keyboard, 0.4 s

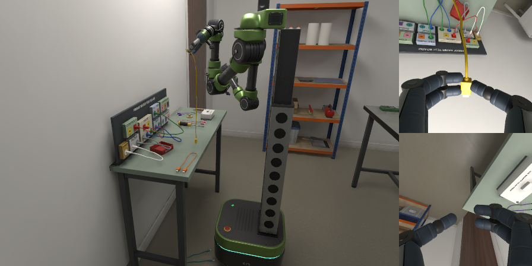R 256 492 2068, -2 95 30, -96 7 -29, 26, tips 0 -22 130, 12 21 131, -12 21 131. L -62 123 1496, -69 70 -18, -2 -26 -96, 10, tips 0 15 129, 12 -12 130, -12 -12 130. Base. Camera 1544, 0 37 93, 100 0 0

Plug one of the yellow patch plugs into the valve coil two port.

L> x10
